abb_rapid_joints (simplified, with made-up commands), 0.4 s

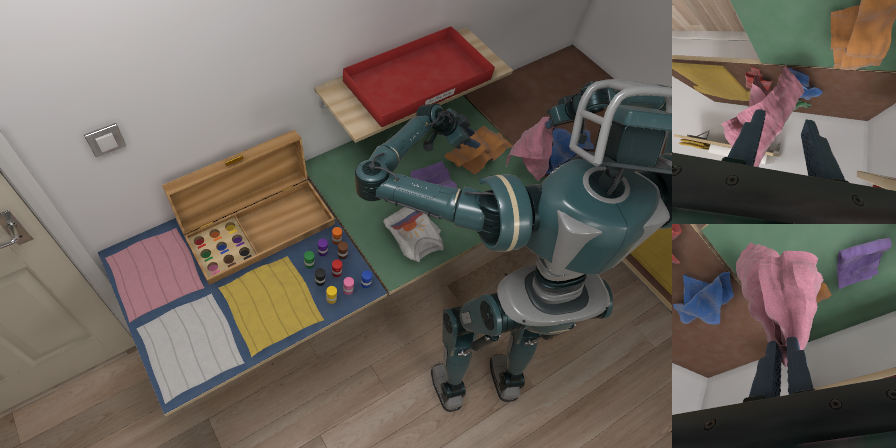R joints 90 37 -75 130 74 -99 82, 400 -97 375, 43 5 -90, -12 99 0, 8. L joints 75 58 -82 107 -61 51 127, 444 112 295, 4 -77 -64, 100 5 -1, 40. Torso joints 467. Base. Camera -598 735 1570, 53 -10 -84, -17 -99 2
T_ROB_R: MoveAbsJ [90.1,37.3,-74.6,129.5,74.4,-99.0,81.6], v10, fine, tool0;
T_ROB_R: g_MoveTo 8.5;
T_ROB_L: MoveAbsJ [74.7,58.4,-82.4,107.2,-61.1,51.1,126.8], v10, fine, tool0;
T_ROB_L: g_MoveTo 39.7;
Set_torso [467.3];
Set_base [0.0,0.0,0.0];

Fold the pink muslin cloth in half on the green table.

T_ROB_R: MoveAbsJ [91.8,37.5,-73.3,125.4,75.6,-99.9,79.4], v80, fine, tool0;
T_ROB_R: g_MoveTo 4.4;
T_ROB_L: MoveAbsJ [65.7,63.8,-79.6,112.4,-56.1,35.3,122.9], v100, fine, tool0;
Set_base [-0.1,0.1,0.0];
